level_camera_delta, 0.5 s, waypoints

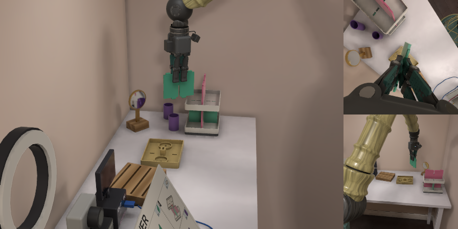R 22 494 1469, -1 100 -1, 35 0 -94, 4. Base. Camera 765, 0 40 92, 100 0 0

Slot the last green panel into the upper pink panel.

R587450654501554499496 B500500500
